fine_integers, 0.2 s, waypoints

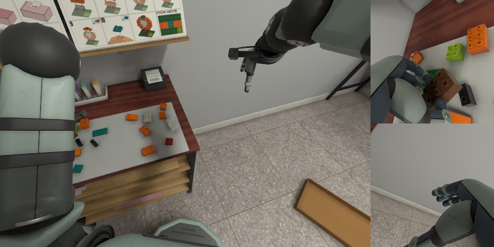R 550 -116 1104, 0 0 -100, 100 0 0, 81, tips 13 -10 103, 18 89 104, 3 90 105, -11 90 102. L 393 518 870, -1 0 -100, -33 -94 0, 17, tips 14 -19 91, 14 -58 91, 5 -38 53, -8 -36 47. Base. Camera 128 11 1399, 60 8 -79, 14 -99 0
54955,-11583,110408,-22209,-22212,26,8060,1252,-1033,10330,1775,8897,10428,330,8961,10529,-1055,8988,10218,39324,51828,86990,-30967,5279,145,1663,1385,-1885,9086,1406,-5830,9147,523,-3786,5254,-850,-3569,4716,0,0,0

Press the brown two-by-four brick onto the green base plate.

54968,-11576,110407,-22210,-22212,10,8060,1251,-1032,10330,1776,8897,10428,329,8961,10529,-1056,8988,10219,37864,54485,86663,-31364,1477,183,115,1482,-3227,8605,1634,-4488,8572,524,-3738,5286,-848,-3572,4708,1,-4,-2
